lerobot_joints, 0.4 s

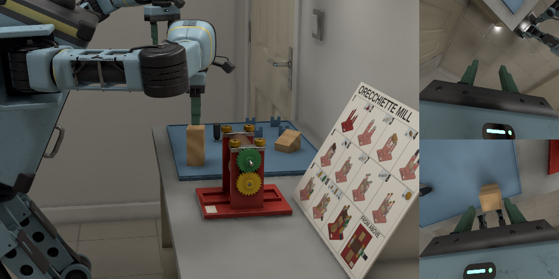R joints 118 36 -84 114 -85 96 86, 437 -133 135, -1 0 -100, -14 -99 0, 64. L joints 148 77 -96 115 -72 110 -22, 384 401 254, 0 0 -100, -89 -45 -1, 47. Torso joints 421. Base. Camera 279 -1715 543, 12 95 -28, 99 -12 -1
{"right_j1.pos": 117.6, "right_j2.pos": 36.5, "right_j3.pos": -84.3, "right_j4.pos": 113.9, "right_j5.pos": -84.8, "right_j6.pos": 95.7, "right_j7.pos": 85.7, "right_grip.pos": 59, "left_j1.pos": 147.6, "left_j2.pos": 76.6, "left_j3.pos": -95.9, "left_j4.pos": 115.4, "left_j5.pos": -71.9, "left_j6.pos": 109.8, "left_j7.pos": -21.9, "left_grip.pos": 43, "t1.pos": 421.3, "forward.pos": 0.0, "left.pos": 0.0, "turn_left.pos": 0.0}

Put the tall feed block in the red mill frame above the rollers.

{"right_j1.pos": 115.6, "right_j2.pos": 37.6, "right_j3.pos": -85.5, "right_j4.pos": 115.7, "right_j5.pos": -87.8, "right_j6.pos": 93.8, "right_j7.pos": 89.0, "right_grip.pos": 59, "left_j1.pos": 147.6, "left_j2.pos": 76.6, "left_j3.pos": -95.9, "left_j4.pos": 115.4, "left_j5.pos": -71.9, "left_j6.pos": 109.8, "left_j7.pos": -21.9, "left_grip.pos": 43, "t1.pos": 421.3, "forward.pos": 0.0, "left.pos": 0.0, "turn_left.pos": 0.0}
